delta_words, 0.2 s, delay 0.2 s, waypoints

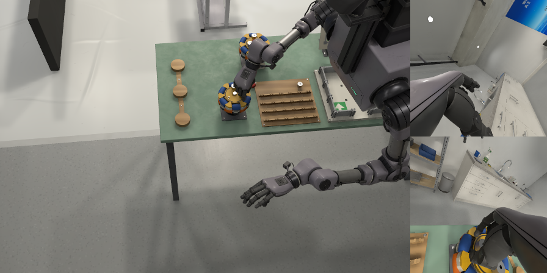R 201 1605 1180, 0 100 0, -56 0 -83, 15, tips 15 25 124, 22 68 125, 5 43 74, -11 40 66, -27 37 59. L 196 1460 604, -59 65 -49, 69 71 12, 96, tips 15 12 123, 26 -105 124, 5 -106 125, -16 -106 122, -40 -102 103. Base. Camera 2556, 1 86 51, 100 -1 0

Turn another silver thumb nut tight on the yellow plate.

R left 17 up 1 away 16 tipaway 0 open 1t499500500i500500500m500500500r500500500l499500500 L left 1 away 2 tipaway 0 B500500500
